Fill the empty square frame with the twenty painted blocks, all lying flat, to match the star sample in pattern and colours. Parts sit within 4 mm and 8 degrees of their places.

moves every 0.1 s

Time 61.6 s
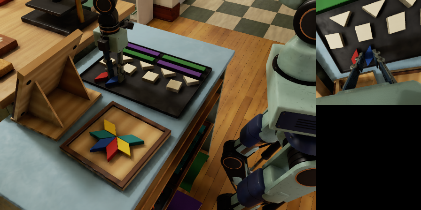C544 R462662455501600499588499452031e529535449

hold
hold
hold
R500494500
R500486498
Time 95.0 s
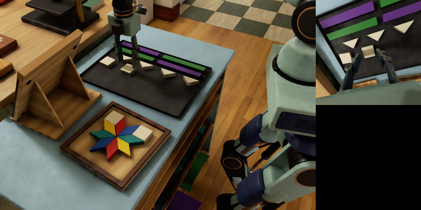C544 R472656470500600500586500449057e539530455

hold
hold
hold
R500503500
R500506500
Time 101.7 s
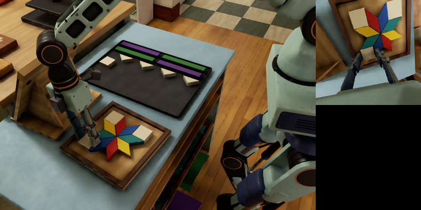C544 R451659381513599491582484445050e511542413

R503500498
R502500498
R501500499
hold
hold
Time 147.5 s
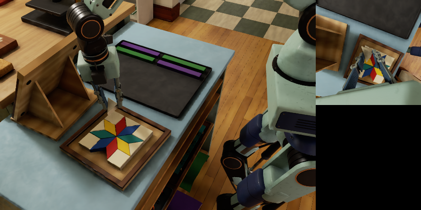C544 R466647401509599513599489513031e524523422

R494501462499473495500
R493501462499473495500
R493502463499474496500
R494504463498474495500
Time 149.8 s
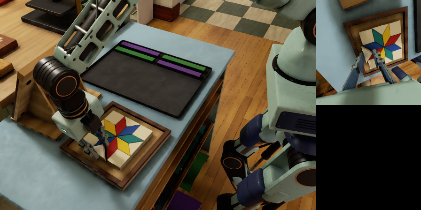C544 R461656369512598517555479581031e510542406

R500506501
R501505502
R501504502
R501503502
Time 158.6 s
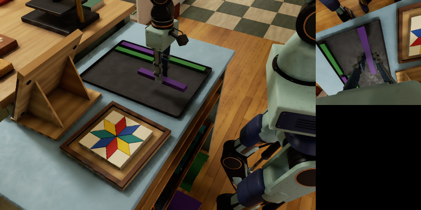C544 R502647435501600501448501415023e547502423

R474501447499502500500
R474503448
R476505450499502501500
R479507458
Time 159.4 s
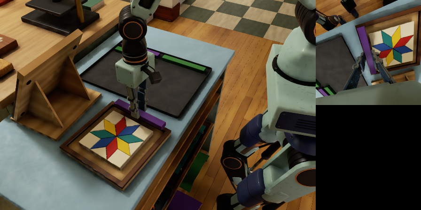C544 R486653402501600500444500417023e534508406

R499503499
hold
hold
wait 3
R500501501
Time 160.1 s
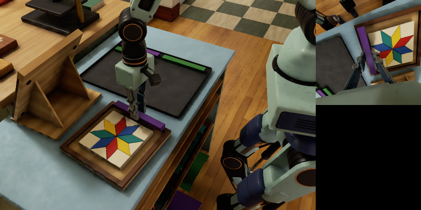C544 R486654402501600499444500417023e533509406

R500503501
R500504501
R500505501
R500505500
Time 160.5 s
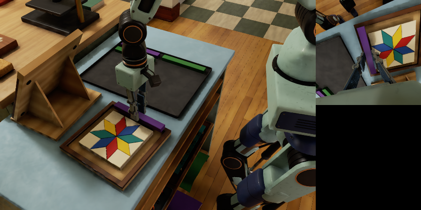C544 R486656402501600499444500417023e532510406

R500504500
R499502499
R498502497
R498502497
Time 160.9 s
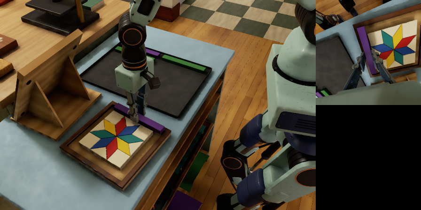C544 R486657402501600499444500417023e531511406

hold
R500501500
R500502500
R500503500
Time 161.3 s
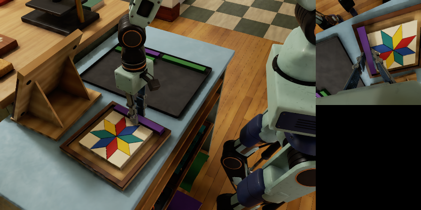C544 R486658401501600499444500417023e530512406

hold
hold
hold
R500500500501500500514
R500500500501500500505
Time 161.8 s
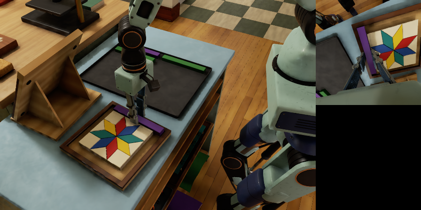C544 R486658402501600500444500417023e530512405

hold
hold
hold
hold
R500493500
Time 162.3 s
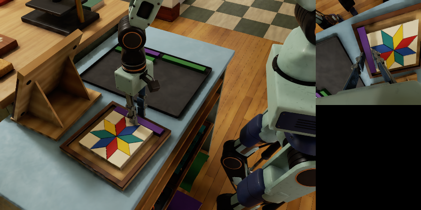C544 R486658401501600500444501417028e530512405

R501485503
R507481514500499500500
R515482527500499500507
R521486542500499500500
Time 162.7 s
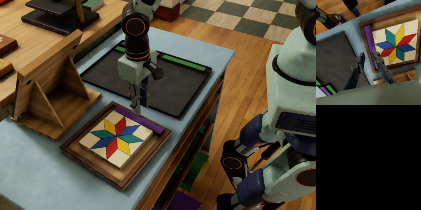C544 R489651408500600500445500416028e537506408

R525491552500498500500
R528496557
R529498558500498499500
R529499558500498499500
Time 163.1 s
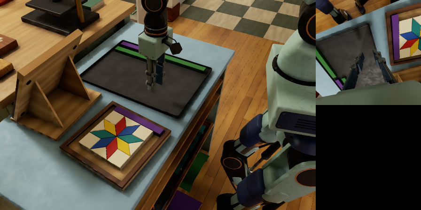C544 R501648431500600500447500415035e545502421

R529500558500498500500
R529501557
R529501557501499500500
R528503557501498499500e518505531
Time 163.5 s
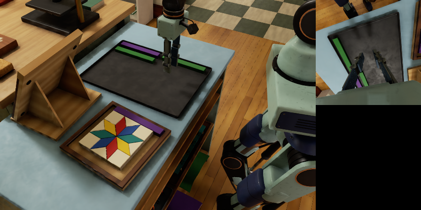C544 R512648453500600499449499414035e554502435

R527506555501498499500e517508532
R523510547501499500500
R518513536501499500500
R511514521
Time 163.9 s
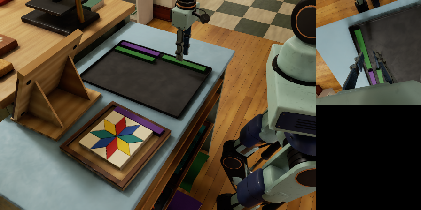C544 R523652475500600499451499413035e560507448

R504513509
R501508503
R500503501
R500501500
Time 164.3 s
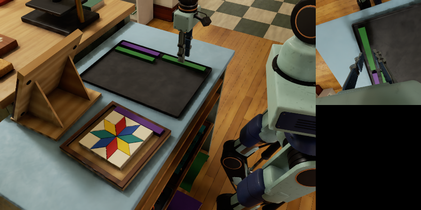C544 R525656480500600500452500412035e559509451

hold
R500500500
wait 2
R500503500
R500506499
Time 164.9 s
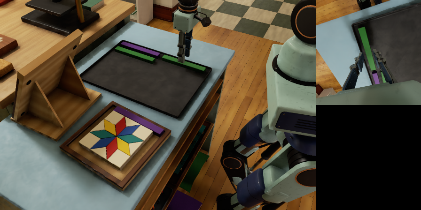C544 R525657480500600500452500412035e559510451

R500509499500499500500
R500511499
R500510500
R499506501
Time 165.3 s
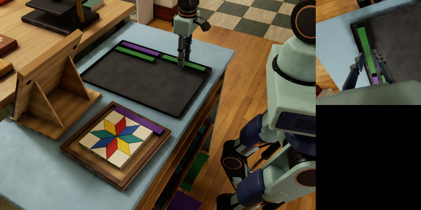C544 R525661479500600500452500412035e557512453

R500503500
hold
hold
R500500500500500500483
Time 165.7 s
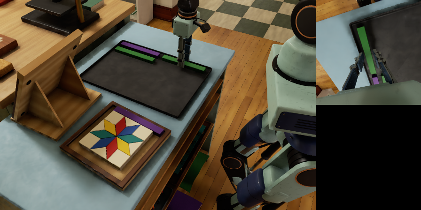C544 R525662479500600500452500412035e556513454

hold
hold
hold
hold
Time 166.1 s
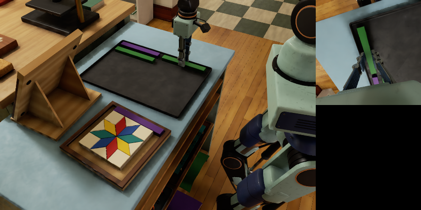C544 R525662479500600500452500412023e556513454

hold
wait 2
R500494500
R499486499500499500500
R494478493500495500500
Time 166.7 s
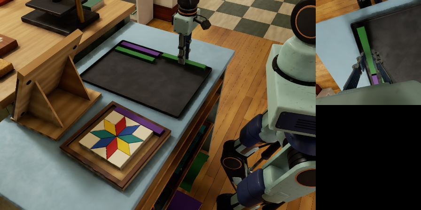C544 R525658479500600500454500411023e557511452

R487473485500489499500
R476476473500483499500
R466483462500479500500
R461489456500478500500
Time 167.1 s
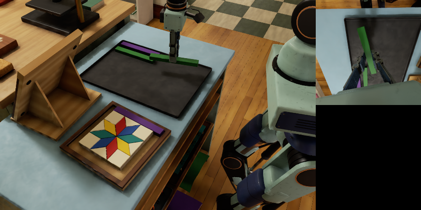C544 R513648466500600501479501402023e557505443

R460494455500477500500
R459498454499477500500
R459499454499477500500
R459499455499477500500
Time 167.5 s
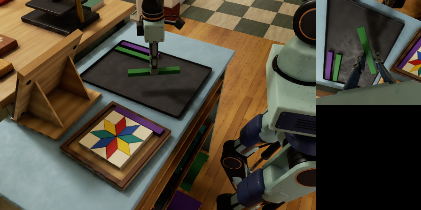C544 R495647446501600500515500401023e548506436

R458500454500477500500
R459501454500477500500
R459500454499477501500
R459500454499477501500
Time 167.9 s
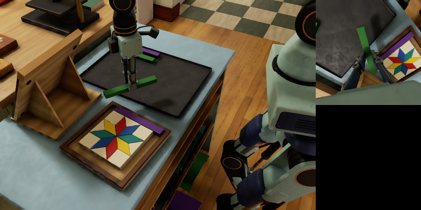C544 R478647428501600500545500410023e537512430

R459501454500477501500
R460502455500478501500
R462503457499479501500
R468507464500481501500
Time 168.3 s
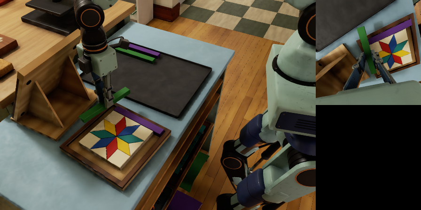C544 R459649406501600500575499433023e526521424

R474509471500485501500
R484510482500490501500
R493510492499494501500
R498507498
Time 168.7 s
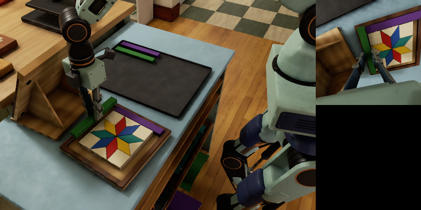C544 R453653400501600500583499444023e520528420

R499503500
R499500500500500500500
hold
R500500500
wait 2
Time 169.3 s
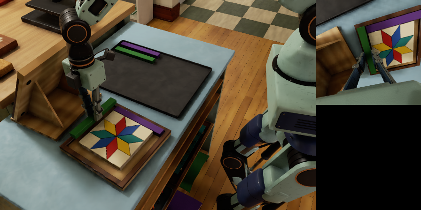C544 R453654400500600500583499444023e519529421

hold
R500501500
R500503499
R500505499e498504502
R500506500501500500500e498504502
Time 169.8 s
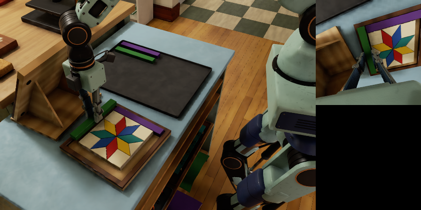C544 R453655399500600500583499444023e519530421

R500505500
R500503499
R501502499
R503502499
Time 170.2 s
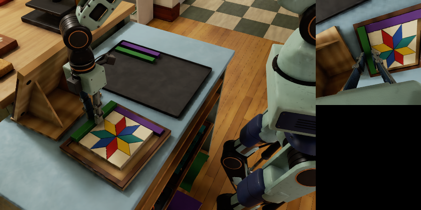C544 R453657399500600500583500444023e518531421

R503502499
R502501499
R501502499
R500503500
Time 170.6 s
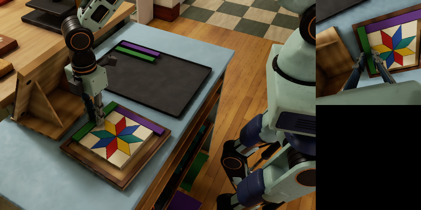C544 R454658399500600501583500445023e518531421

R500503500
hold
hold
hold
R500500500500500500514
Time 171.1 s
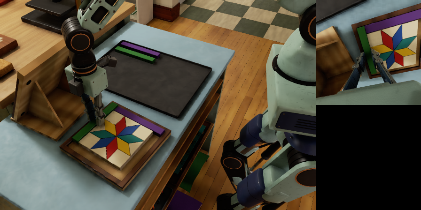C544 R454658399500600500583500444023e518531421

R500500500500500500505
hold
hold
hold
hold
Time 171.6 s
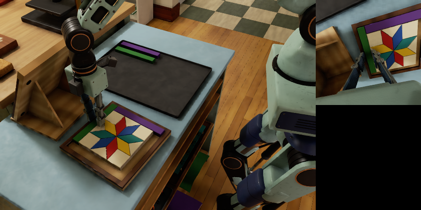C544 R454658399500600500583500445028e518531421

R500493500
R501486502500501500500
R505482512500506500500
R511481525500512500504
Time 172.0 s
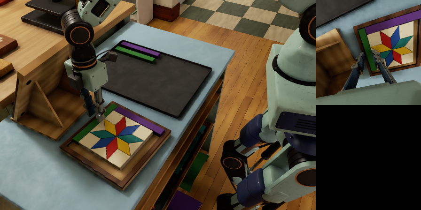C544 R455653401500600500581500441028e520528422

R516484540500518500500
R521490550499521500500
R522496555499522500500
R522499556500522499500
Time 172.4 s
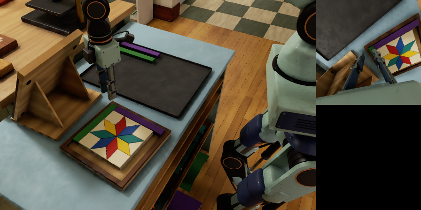C544 R463648421499600500560500420032e529520430

R521500557500523499500
R520500558500523500500
R519500560500523500500
R517500560500523500500
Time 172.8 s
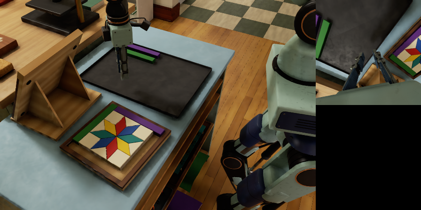C544 R472648447500600500528500404032e536517439

R513500560500523500500
R511500561501523499500
R510500560501523499500e507512522
R508500559500522500500e507514523
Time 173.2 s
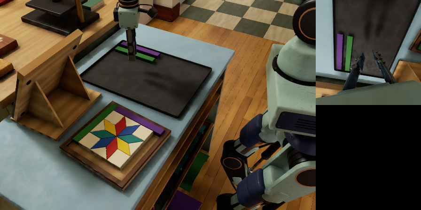C544 R478648473500600500493500400032e540521448

R508503560500522501500e503517522
R506506557501521500500e501520520
R505510549501519500500
R504514537501515500500
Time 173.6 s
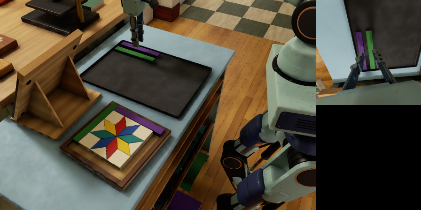C544 R481651498500600499462500408032e541530458

R502514521501510501500
R500512509501506501500
R500507503
R500504500
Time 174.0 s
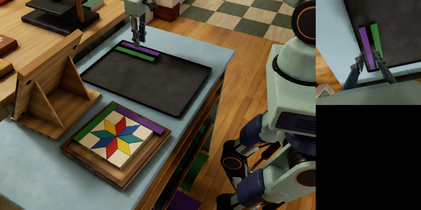C544 R481656504500600500452500412032e540535461

R500502499500500500500
hold
R500500500
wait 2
R501502500
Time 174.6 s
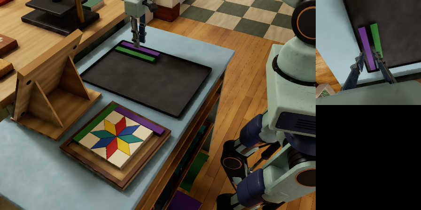C544 R481657504500600500452500412032e540536461

R501506500
R501510501
R500511501
R500509500
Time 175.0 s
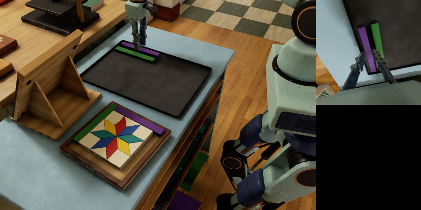C544 R482660504500600500452500412032e539538462

R500507499
R499504499
R499501499
hold
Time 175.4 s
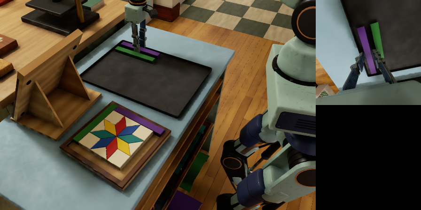C544 R482662504500600500452500412032e538539462

R500500500500500500486
R500500500
hold
hold
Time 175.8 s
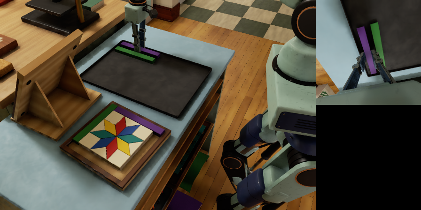C544 R482662504500600500452500412023e538539462

hold
hold
R500493500
R500485498
